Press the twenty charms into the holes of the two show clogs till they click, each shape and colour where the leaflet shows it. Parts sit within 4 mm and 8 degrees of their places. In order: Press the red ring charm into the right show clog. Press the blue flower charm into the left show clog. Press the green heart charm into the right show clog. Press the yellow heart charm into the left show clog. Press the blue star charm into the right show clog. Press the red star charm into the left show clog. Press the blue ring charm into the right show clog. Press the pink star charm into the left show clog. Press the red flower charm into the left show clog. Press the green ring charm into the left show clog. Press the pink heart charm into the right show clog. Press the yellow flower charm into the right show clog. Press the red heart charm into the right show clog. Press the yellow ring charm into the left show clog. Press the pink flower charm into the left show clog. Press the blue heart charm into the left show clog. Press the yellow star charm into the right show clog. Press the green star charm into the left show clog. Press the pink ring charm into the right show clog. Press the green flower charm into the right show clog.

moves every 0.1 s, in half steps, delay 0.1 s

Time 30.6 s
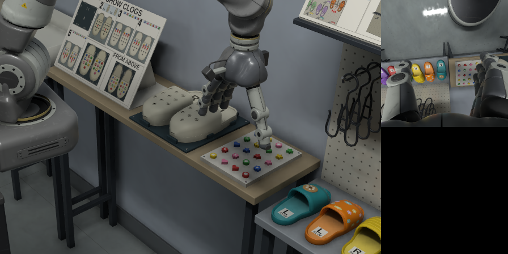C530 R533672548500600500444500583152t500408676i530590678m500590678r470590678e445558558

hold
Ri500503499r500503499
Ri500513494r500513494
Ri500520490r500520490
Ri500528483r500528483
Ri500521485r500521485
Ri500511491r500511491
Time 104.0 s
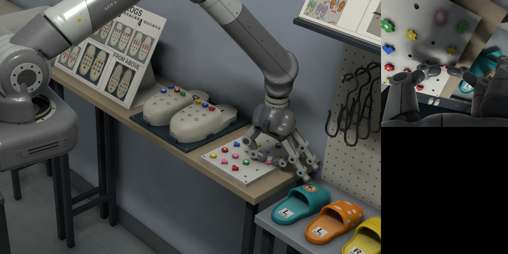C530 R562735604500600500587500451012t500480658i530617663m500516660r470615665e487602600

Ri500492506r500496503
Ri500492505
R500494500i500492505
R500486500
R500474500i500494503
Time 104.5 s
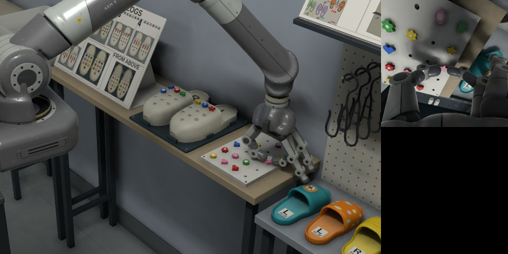C530 R562734604500600500587500451012t500480658i530605671m500515660r470612668e487601599

R496468504
R480464518500506500500
R457466535500516500500
R439466553500522500500
R427468562498526500500
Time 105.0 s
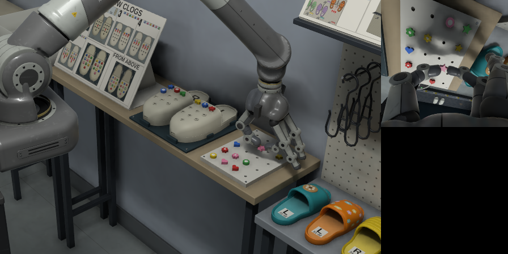C530 R554724612500600500582500443012t500480658i530601673m500515660r470612668e478592603

R416470572498530502500
R408472578500534502500
R406474580500534500500e419470544
R408476580500534500500e419476544
R414480578500532502500
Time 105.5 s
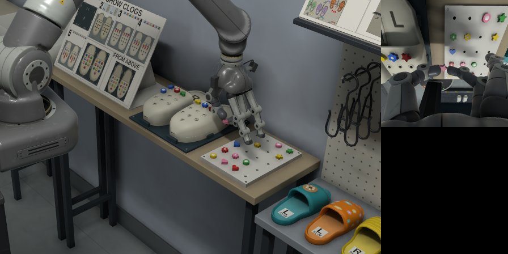C530 R529717633501600500559500420012t500480658i530601673m500515660r470612668e456583615

R422486572500528502500
R437492561500524502500
R451494547498518502500
R473498527
R494500508500502500500
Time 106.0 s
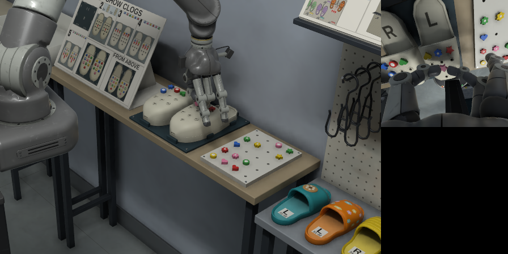C530 R513714648500600499542499409012t500480658i530601673m500516660r470612668e443581621

hold
hold
R502512502
R504524502
R504524500500498500500
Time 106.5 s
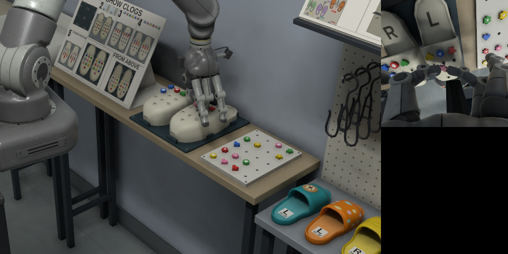C530 R514717648500600500542500409012t500480658i530601673m500516660r470612668e444582622

R500518500
R498510500
hold
hold
R500506500t500504498m500494497
R500510500t500507497m500490495
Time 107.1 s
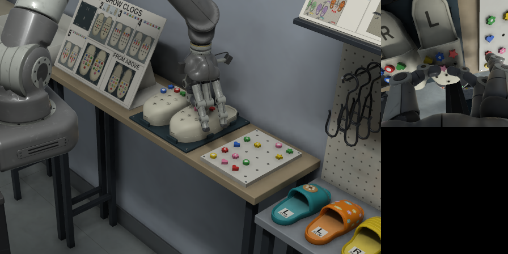C530 R514719648500600500543500410012t500480658i530601673m500516660r470612668e445583623

R500514500t500509496i500498501m500487493r500498501
R500518498i500496502
R500520498i500496502r500498501
R500520498i500496502r500495503
Rr500494504
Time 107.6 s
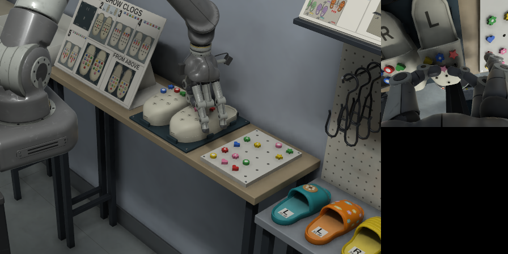C530 R514720648500600500543500410013t500481657i530598675m500516659r470609669e446584623

hold
hold
R500514498t500504499m500493498r500499500
R500508498t500500501i500501500m500499500r500502499
R500504498t500499500m500501500
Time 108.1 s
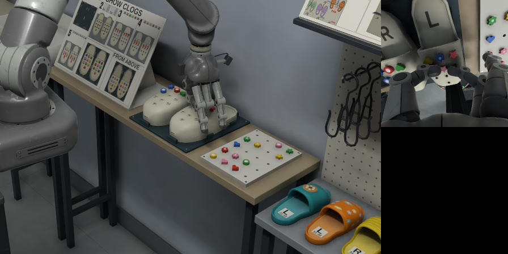C530 R514720648500600500543500410013t500480657i530596676m500516658r470603673e446584623

R500500498m500501500r500502499
R500492498i500499500
R502480496500502500500i500499500
R508470480502512502500t500498500m500501500
R515468462502522502500i500510495m500502500r500506496
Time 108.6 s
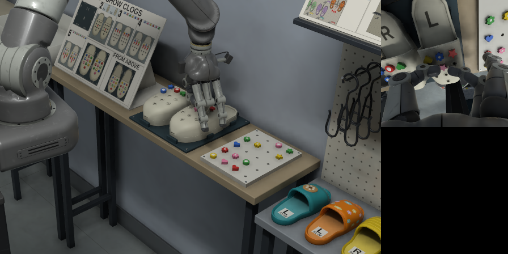C530 R514717647500600500541500409014t500479657i530596676m500517658r470606672e445582621

R525482445502532500500i500517491m500503501r500509494
R531502437502540500500t500499501i500517490r500509493
R537524433502544502500i500516489m500502501r500508494
R543540433500546502500i500513490m500501501r500506495
R545554439498546500500i500510492
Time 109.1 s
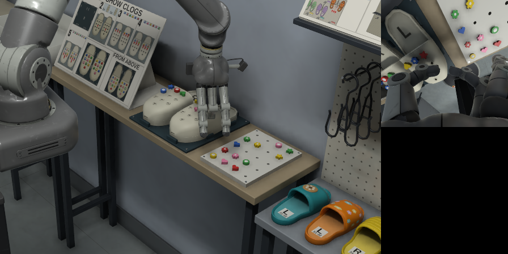C530 R523717631499600502506502400019t500477658i530617664m500520659r470614666e452583619

R543560447498544498500r500505496
R537558457498538500500r500505496
R529548469498530500500r500505496
R516528484498516498500i500501499r500505495
R504508496500504498500r500504496
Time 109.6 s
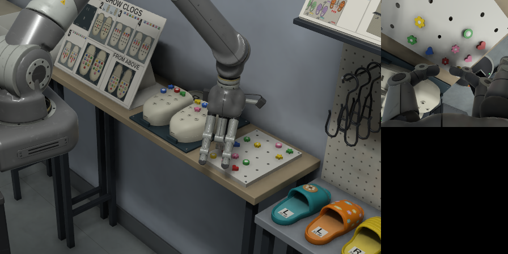C530 R533732619499600500471500404020t500477658i530624658m500520660r470621661e462595623

Rr500504496
Rr500503497
hold
R500506500
R500512498r500503497
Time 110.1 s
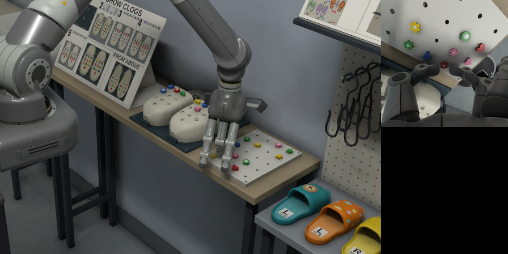C530 R533732619500600501471500404020t500477658i530625657m500520660r470619662e462595623

R502514498498500500500r500506495
R500512500
Rr500505496
Rr500503497
R500500498t500504500m500496500
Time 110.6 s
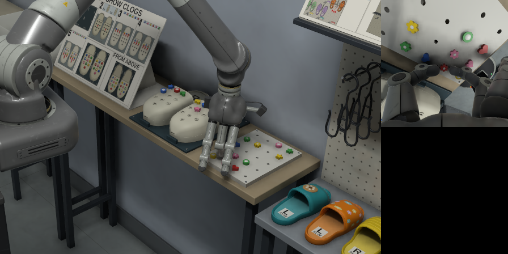C530 R533735618500600500471499404020t500477658i530625657m500520660r470623658e463596624

Rt500505500m500495500
Rm500495500
Rt500504500m500495500
Rt500499500m500495500
R500500500t500499499m500499499
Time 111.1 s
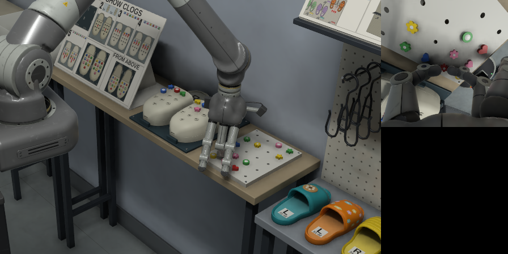C530 R533735618500600500471500404011t500481658i530625657m500515661r470625657e463596624

Rt500501498i500496504m500496497r500496504
Rt500503498i500493506r500493506
Rt500504499i500493506m500496499r500493506
Ri500492506r500492506
Ri500492506r500492506
Ri500492506m500496498r500492506
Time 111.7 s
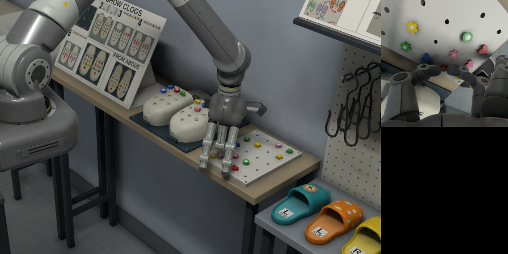C530 R533735618500600500471500404010t500481658i530616664m500514660r470616664e463596624

Ri500492505r500492505
hold
R500494500i500496502r500496503
R500486500i500495503r500495503
R500474500i500494503r500496502
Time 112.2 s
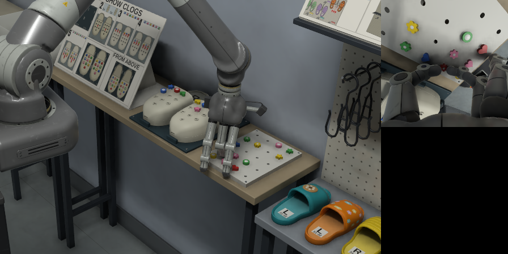C530 R533735618500600500471500404010t500481658i530606670m500514660r470607670e463596623

R498466502500498500500t500503498r500499500
R486458518500484500500r500499500
R469452535500466500500r500497501
R455450553500452500500
R449450563500442500500
